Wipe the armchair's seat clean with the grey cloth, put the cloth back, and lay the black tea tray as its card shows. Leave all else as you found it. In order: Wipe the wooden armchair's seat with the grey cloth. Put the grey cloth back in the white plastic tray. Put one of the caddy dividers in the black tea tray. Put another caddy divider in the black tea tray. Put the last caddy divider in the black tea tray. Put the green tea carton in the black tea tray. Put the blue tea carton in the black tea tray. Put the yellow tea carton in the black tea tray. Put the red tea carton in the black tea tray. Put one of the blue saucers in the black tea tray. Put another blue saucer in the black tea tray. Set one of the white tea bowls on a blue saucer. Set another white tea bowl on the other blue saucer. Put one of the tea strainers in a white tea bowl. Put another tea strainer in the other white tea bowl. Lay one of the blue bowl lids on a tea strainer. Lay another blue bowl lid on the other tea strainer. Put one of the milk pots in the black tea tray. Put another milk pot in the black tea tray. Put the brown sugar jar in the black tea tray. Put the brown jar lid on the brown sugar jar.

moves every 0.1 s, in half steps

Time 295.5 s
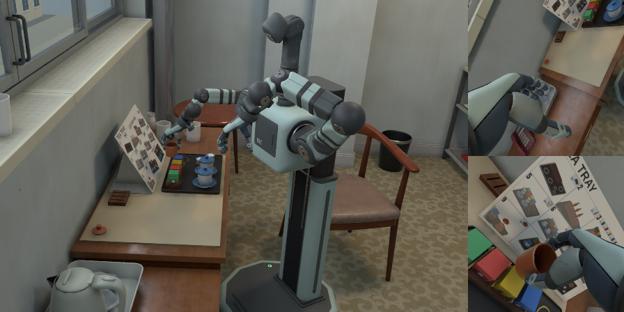C525 R440726748500600499400500503049t513509605i520571606m505571605r492536547e526673772 L510655587516598494591482463070t513502605i517419605m503419605r489419602e581613547

R525510603500518500500
R525516603502518499500
R523522604503516501500
R521530600501516502500
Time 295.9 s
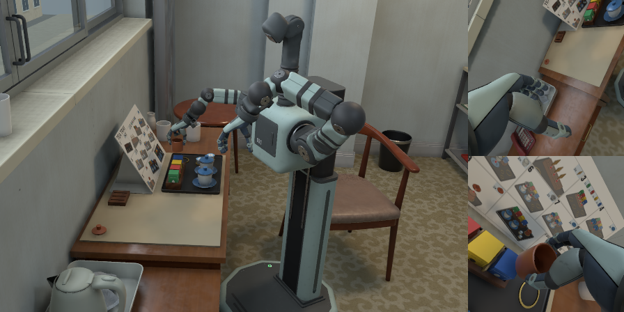C525 R445730770500600500401500516049t513509605i520571606m505571605r492536547e535674770 L510655587516598494591482463070t513502605i517419605m503419605r489419602e581613547

R520542596500516500500e519518493
R517554584500514500500
R515568569500512500500
R512568545501510502500t499511499i500495499m500494499
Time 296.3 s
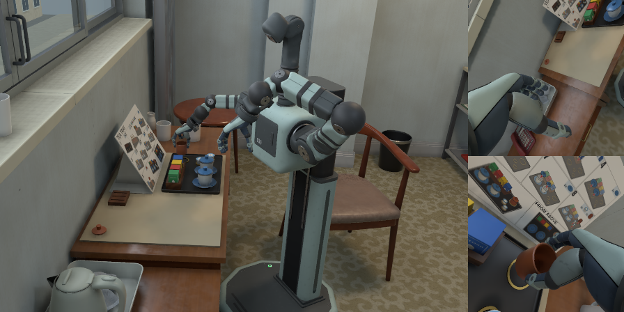C525 R448743787500600499403500525049t513509605i520571606m505571605r492536547e537678769 L510655587516598494591482463070t513502605i517419605m503419605r489419602e581613547

R508558523503506501500
R504538507503504501500
R503516501
hold
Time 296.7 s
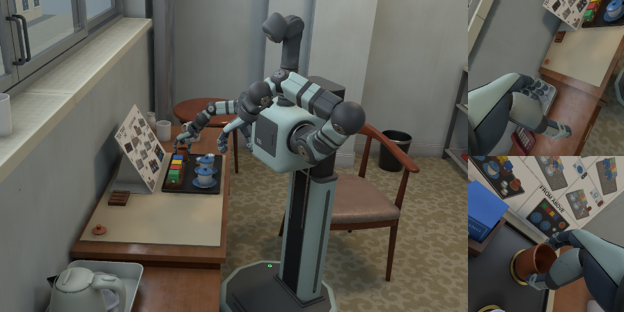C525 R448750789500600501404500528049t512509605i520570605m505571605r492536547e537681768 L510655587516598494591482463070t513502605i517419605m503419605r489419602e581613547

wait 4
R501496497
hold
hold
hold
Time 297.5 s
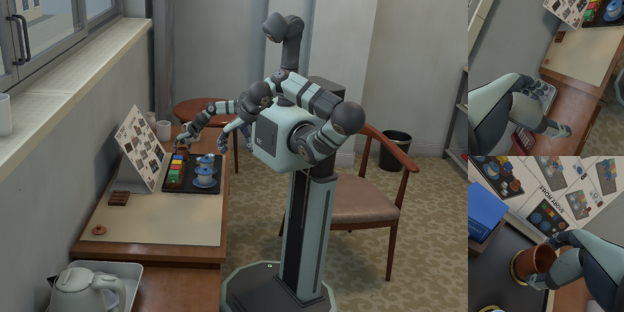C525 R448750788500600501404500528049t512509605i520570605m505571605r492536547e537681768 L510655587516598493591482463070t513502605i517419605m503419605r489419602e581613547

R499504503
R498510508e492510498
R497518507502502499500e491516496
R499524503
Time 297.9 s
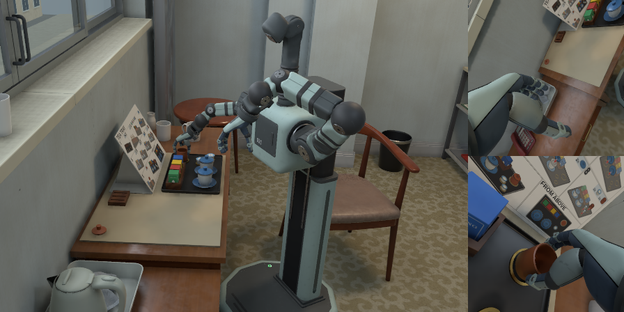C525 R448753790500600501404500528049t512509605i520570605m505571605r492536547e535683768 L510655587516598494591482463070t513502605i517419605m503419605r489419602e581613547

R502518499t501511499i500496500
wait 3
Rt501508499i499497500m500495499
Rt500503500i500499500m500498500
Rt500499500i500501500m500501500
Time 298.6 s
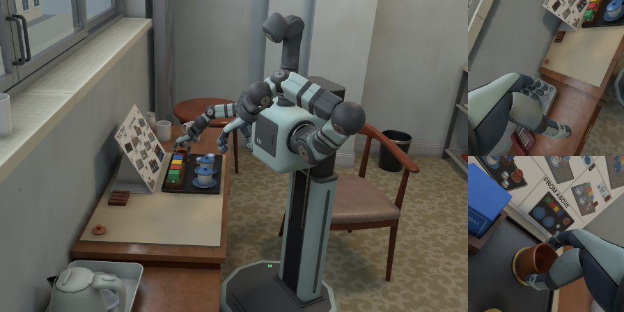C525 R448755790500600501404500528051t512508605i520571605m505572605r492536547e535684768 L510655587516598494591482463070t513502605i517419605m503419605r489419602e581613547

hold
Rt500499500i500501500m500501500
Rt500499500i500501500m500501500
Rt500497500i500503500m500503500
Rt500493500i500506500m500507500r500499502
Rt500493500i500506500r500499504
Rm500504500r500499505
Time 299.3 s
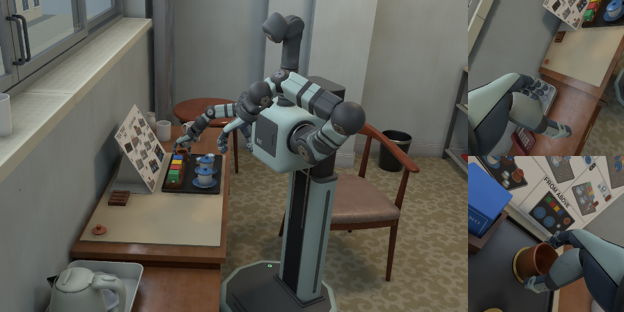C525 R448755790501600501404500528063t512502605i520577605m505578605r492535549e535684768 L510655587516598494591482463070t513502605i517419605m503419605r489419602e581613547

Rr500499505
Rr500499504
R500494500r500499503
R502480499
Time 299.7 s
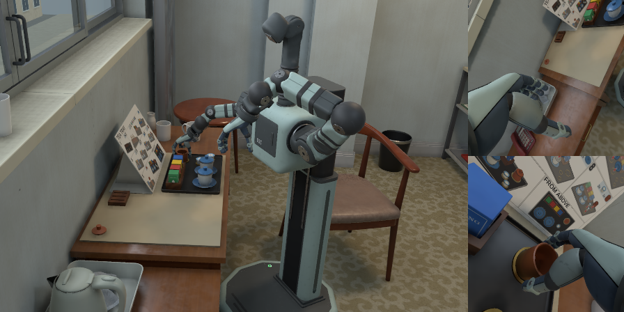C525 R448755790501600501404500528067t512500605i520579605m505579605r492534554e535684768 L510655587516598494591482463070t513502605i517419605m503419605r489419602e581613547

R502464499r500500501
R503458501
R502460499
R502474499
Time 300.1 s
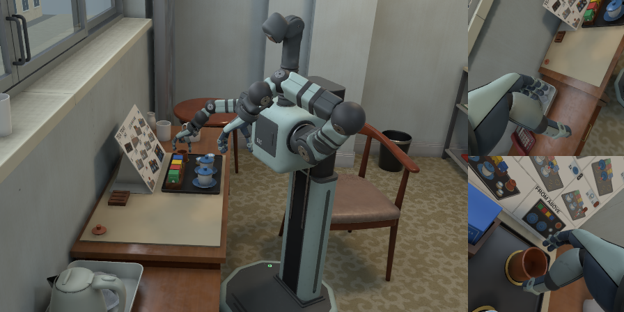C525 R448747790500600501404500528067t512500605i520579605m505579605r492534555e536680769 L510655587516598494591482463070t513502605i517419605m503419605r489419602e581613547

hold
hold
hold
hold
R501478490499496503500t500501500i500498500m500498500
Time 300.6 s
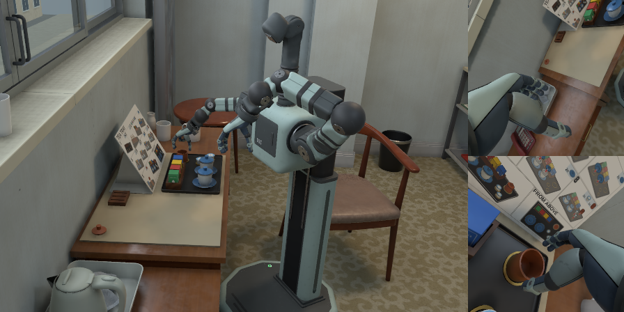C525 R448746790501600501404500528067t512500605i520579605m505579605r492534555e536679769 L510655587516598493591482463070t513502605i517419605m503419605r489419602e581613547

R498458478499494503500t500505500i500494500m500495500
R492448450500490504500t500508500i500491500m500491500e512492500
R483452424500486504500t500511500i500489500m500489500e504498500
R477462408502482506500t500511500i500489500m500489500e497502499
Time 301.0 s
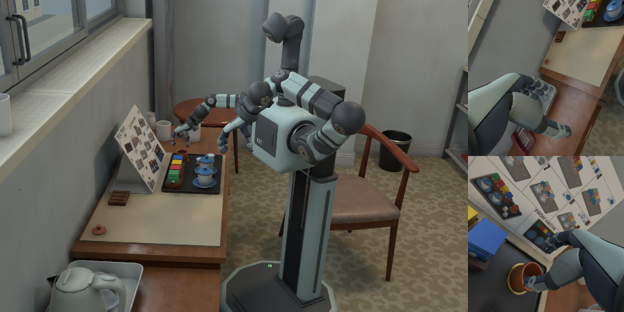C525 R446738782498600501403498523055t512505605i520572605m505573605r492534555e538678769 L510655587516598493591482463070t513502605i517419605m503419605r489419602e581613547

R475470400502480506500t500511500i500495500m500490500e489500502
R473478397502480506500t500503500i500495500m500495500e482506502
R470482396500478507500t500503500i500496500m500496500
R468486397498478508500t501500500i500499500m500499500
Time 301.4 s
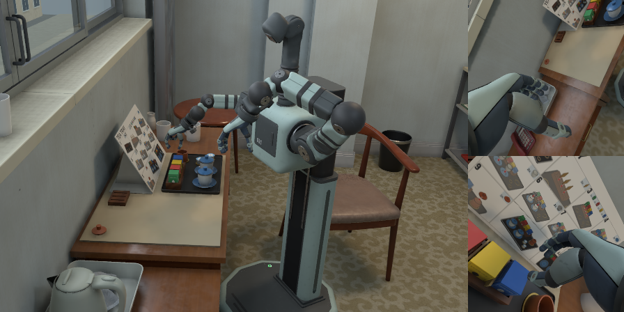C525 R440733762493600502401493509036t512515605i520564605m505563605r492534555e534678769 L510655587516598494591482463070t513502605i517419605m503419605r489419602e581613547

R468490400500476507500t501504499i499499499m500497499
R465492399500476507500t500501500i500499500m500499500
R465494399498476508500t500501500i500499500
R465496399498476508500t500504500i500498500m500498500
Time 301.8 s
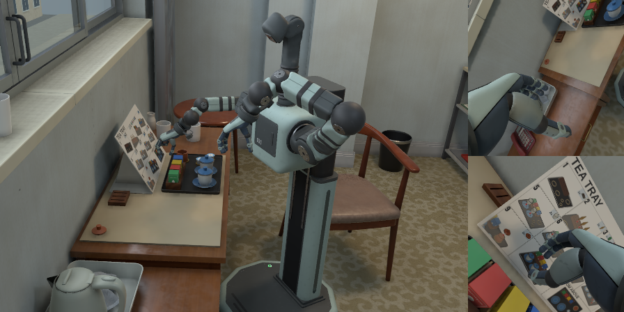C525 R432731738487599499401487490032t513517604i520562605m505561605r492534555e525678770 L510655587516598494591482463070t513502605i517419605m503419605r489419602e581613547

R464496402498476508500t500501500i500499500m501500500e437502497
R463498400498476508500t500503500i500499500m500499500
R461500401496476509500t500499500m500501500
R461502401498476508500
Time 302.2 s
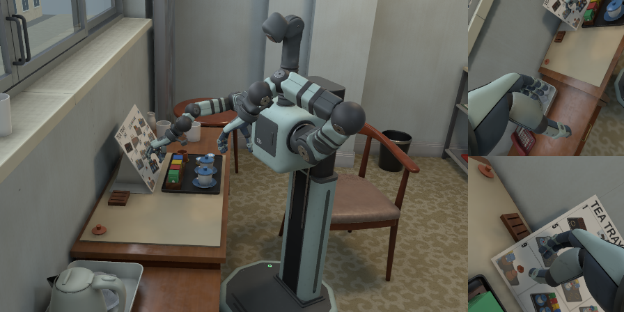C525 R424731716482598496405482473029t513519604i520560605m505560605r492534555e510677769 L510655587516598494591482463070t513502605i517419605m503419605r489419602e581612547

R461502404497478507500
R459504405497480507500
R459506405497482507500
R458508408497484507500
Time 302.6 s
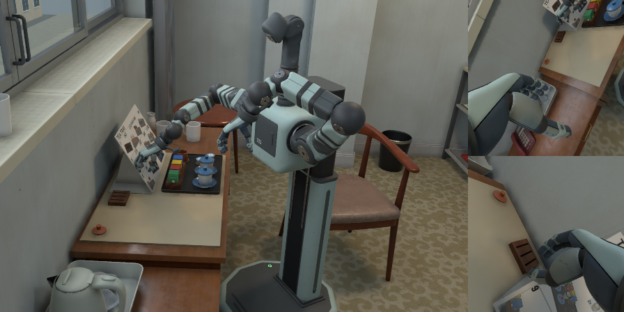C525 R415732696479597491411477460030t513518604i520560605m505560605r492534555e488665764 L510655587516598493591482463070t513502605i517419605m503419605r489419602e581613547

R456508407497486507500
R455512406498490504500
R455514403e403460388
R454514404e422484391
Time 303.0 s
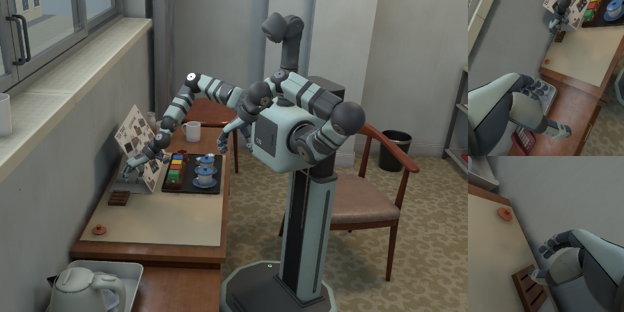C525 R407735679478597488415475454030t513518604i520560605m505560605r492534555e464650743 L509655587516598493591482463070t513502605i517419605m503419605r489419602e581613547

R454516404e436502394
R454520404501498502500
R453524407
R452526409
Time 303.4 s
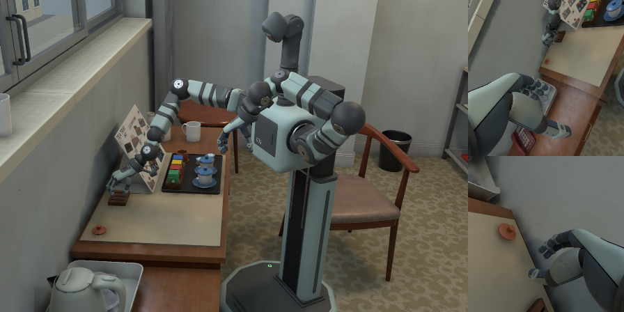C525 R397739658478597488415475453030t513518604i520560605m505560605r492534555e453652720 L510655587516598493591482463070t513502605i517419605m503419605r489419602e581612547

R452528412
R454532416
R457534421
R466530439
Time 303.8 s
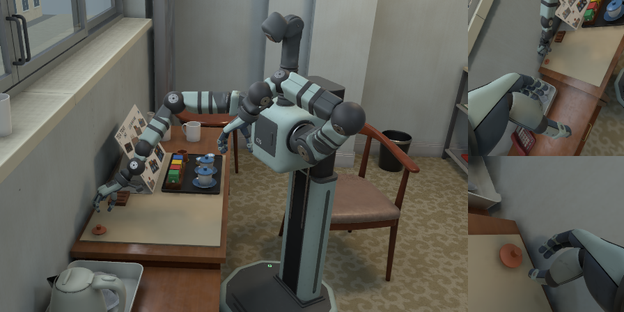C525 R386747638478597488415475453030t513518604i520560605m505560605r492534555e449660699 L510655587516598494591482463070t513502605i517419605m503419605r489419602e581612547

R476522458
R488510481
hold
R501498502498500501500
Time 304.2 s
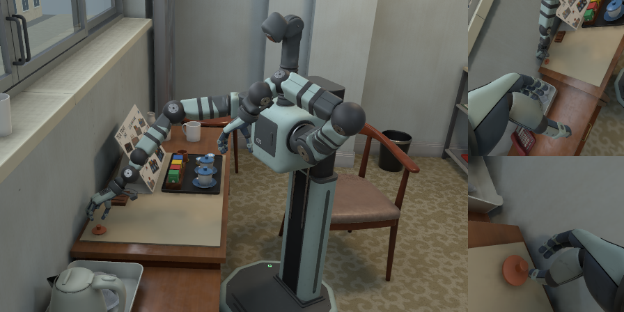C525 R383751632478597488415475453030t513518604i520560605m505560605r492534555e450665692 L510655587516598494591482463070t513502605i517419605m503419605r489419602e581612547

hold
hold
hold
hold
R500498504
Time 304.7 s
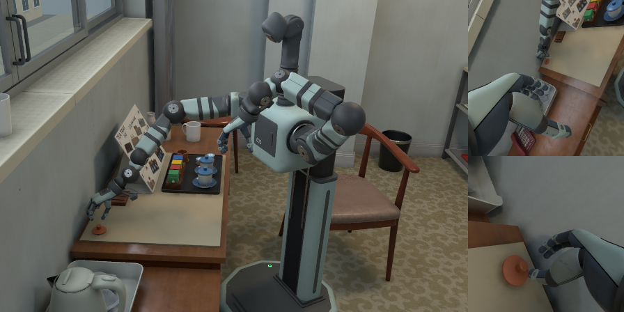C525 R383751632478597487415474453030t513518604i520560605m505560605r492534555e450665692 L510655587516598494591482463070t513502605i517419605m503419605r489419602e581612547

R499498506
hold
hold
R503500501
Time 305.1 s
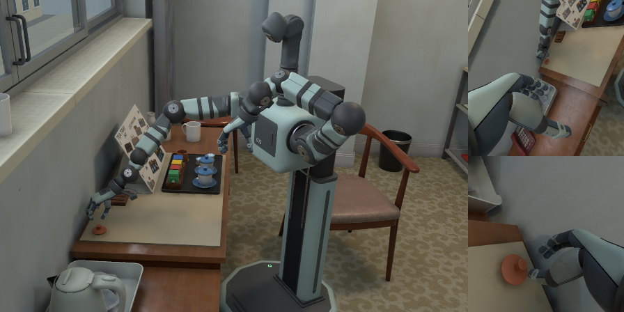C525 R382751632478597487415474453030t513518604i520560605m505560605r492534555e450665692 L510655587516598494591482463070t513502605i517419605m503419605r489419602e581612547

hold
R507506496
R511520488
R513532487
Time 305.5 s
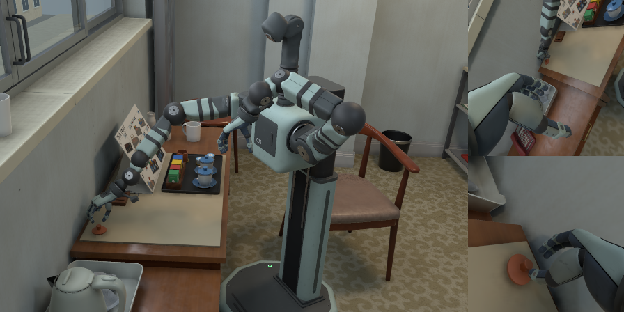C525 R383753631478597487415474453030t513518604i520560605m505560605r492534555e450667691 L510655587516598494591482463070t513502605i517419605m503419605r489419602e581612547

R509538492
R503530498
R501516502
hold
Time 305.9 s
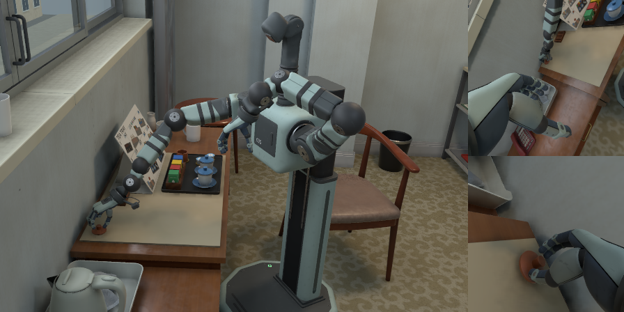C525 R384759630478597487415474453030t513518604i520560605m505560605r492534555e452672688 L510655587516598494591482463070t513502605i517419605m503419605r489419602e581612547

hold
R503498501
hold
Rt500503500i500497500m500497500
Rt500505500i500496500m500495500
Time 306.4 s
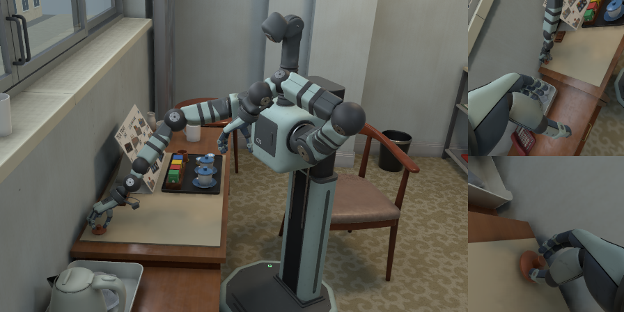C525 R384759630478597487415474453029t513518604i520560605m505560605r492534555e452672688 L510655587516598494591482463070t513502605i517419605m503419605r489419602e581612547

Ri500496500
Rt499504500i500496500m500495500
Rt499504500i500496500m500495500
Ri500496500m500495500
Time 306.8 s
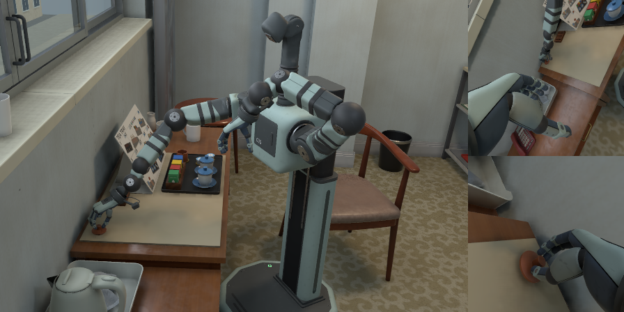C525 R384759630478597487415474453017t512524604i520554605m505553605r492534555e452672688 L510655587516598494591482463070t513502605i517419605m503419605r489419602e581612547

Rt500504500i500496500m500495500
Rt500504500i500496500m500495500
Rt500499500i500496500m500501500
Rt500503499i500499500m500498499
Rt501507498i499498499m500496498r500500499
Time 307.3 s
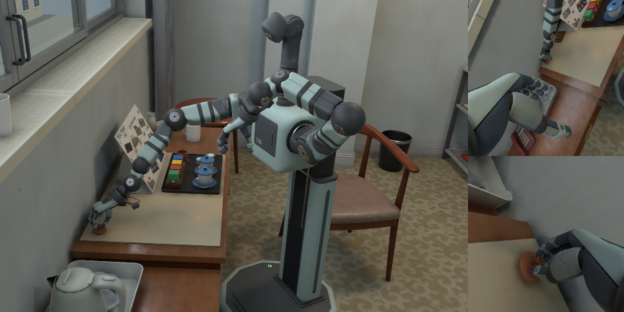C525 R384759630478597487415474453014t512525605i520551606m505552606r492534555e451672688 L510655587516598494591482463070t513502605i517419605m503419605r489419602e581612547

Rt501510498m500495498r500500497
R502490503
R506472506i499497499
R518458524i500496499m500495498r500500498e489464542
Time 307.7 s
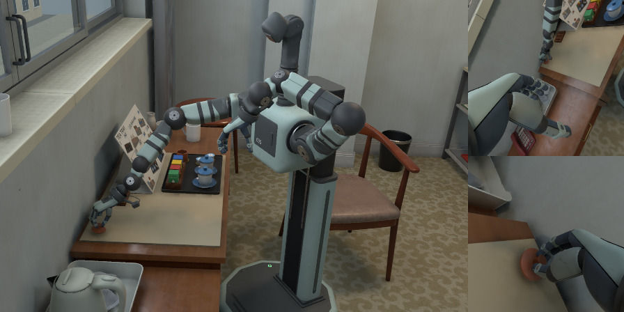C525 R385757630478597487415474453010t513528604i520551605m505550605r492534552e451669689 L510655587516598494591482463070t513502605i517419605m503419605r489419602e581612547

R536458553r500500498
R551464577
R557468587t500507498r500500498
R559470590t500508497i499496499m499495498r500500498
